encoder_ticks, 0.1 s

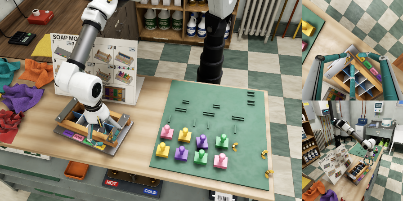R joints 44 115 -94 58 -45 64 -106, 99 -863 89, 0 0 -100, -79 -61 0, 44, tips 0 -28 200, 25 14 199, -25 14 199. Torso joints 397. Base. Camera 622 -1063 914, -49 42 -76, 70 71 -6
2548,3351,983,2706,1535,2772,847,44,0,-28,200,25,14,199,-25,14,199,397,0,0,2048

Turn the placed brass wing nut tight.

2572,3344,937,2656,1563,2784,794,44,0,-29,199,25,15,199,-25,14,199,397,0,0,2048
